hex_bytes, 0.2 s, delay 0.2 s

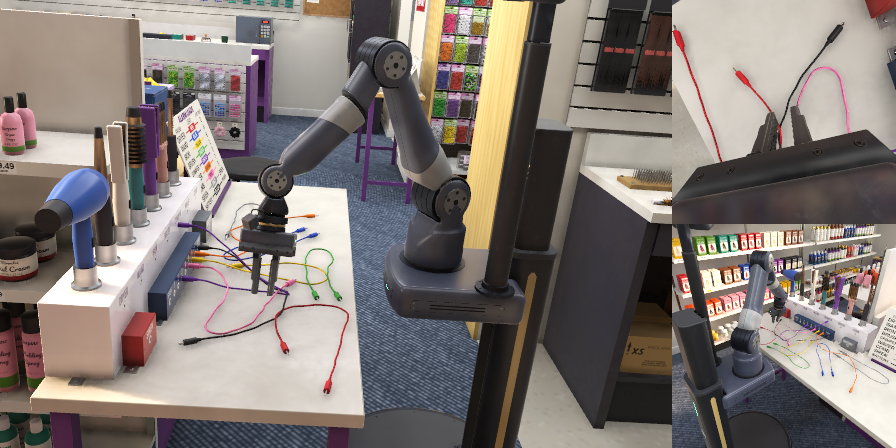R -111 578 1148, -5 94 -34, -99 -1 13, 22. Base. Camera 661, 2 35 94, 100 -7 0

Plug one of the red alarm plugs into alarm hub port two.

95472A8D28B4809603CD8800800800
